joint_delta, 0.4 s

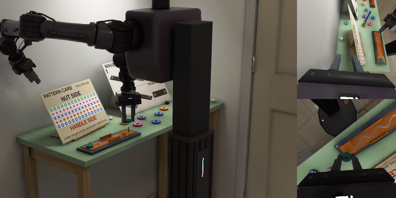R joints 84 16 -115 120 -69 -18 39, 276 -36 76, 0 0 -100, 47 88 0, 30. L joints 105 54 -112 76 -65 43 -149, 564 263 268, 1 -58 -81, -100 -2 0, 36. Torso joints 800. Base. Camera -1130 1413 732, 64 -72 -27, -75 -66 0

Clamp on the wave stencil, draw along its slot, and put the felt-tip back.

R479494486477518481482494 B500500500
